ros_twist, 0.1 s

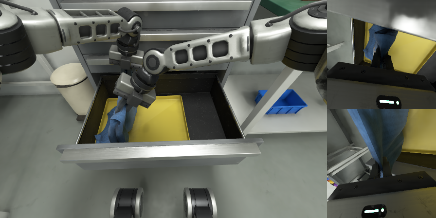R 408 139 231, -13 61 -79, 3 -79 -61, 8. L 571 150 233, -1 24 -97, 3 -97 -24, 9. Base. Head 0 50. Camera 117 0 590, 64 0 -77, 0 -100 0

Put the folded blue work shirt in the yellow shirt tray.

right_twist: {linear: {x: 0.002, y: -0.052, z: -0.044}, angular: {x: 0.00, y: 0.00, z: 0.00}}
right_gripper: {position: 0.005}
left_twist: {linear: {x: 0.006, y: -0.054, z: -0.044}, angular: {x: 0.03, y: 0.00, z: 0.01}}
left_gripper: {position: 0.005}
cmd_vel: {linear: {x: 0.000, y: 0.000}, angular: {z: 0.00}}
head: {pan: 0.00, tilt: 0.00}
